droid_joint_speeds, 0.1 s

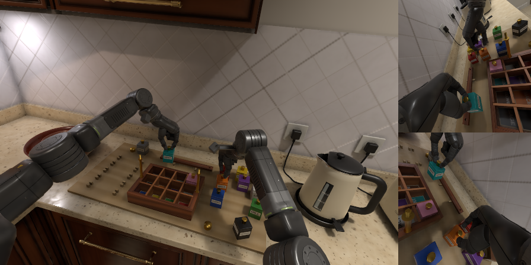R joints 86 31 -58 67 72 -76 0, 651 -189 99, 0 0 -100, 86 50 0, 14, tips 15 26 125, 16 68 126, 6 43 73, -10 40 66, -21 39 60. L joints 103 -3 -71 10 100 -77 -48, 682 43 129, -1 0 -100, -49 87 1, 2, tips 15 -34 124, 16 -58 125, 7 -45 63, -10 -42 57, -22 -42 51. Torso joints 274. Base. Camera 46 -227 588, 85 20 -49, 28 -96 8

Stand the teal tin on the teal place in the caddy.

[0.00, 0.00, 0.00, 0.00, 0.00, 0.00, 0.01, 0.86, 0.000, 0.000, 0.000, 0.000, 0.000, 0.000, 0.000, 0.000, 0.000, 0.000, 0.000, 0.000, 0.000, 0.000, 0.000, 0.13, -0.12, 0.04, -0.26, 0.00, -0.09, -0.08, 1.00, 0.000, 0.000, 0.000, 0.000, 0.000, 0.000, 0.000, 0.000, 0.000, 0.000, 0.000, 0.000, 0.000, 0.000, 0.000, 0.000, 0.000, 0.000, 0.00]
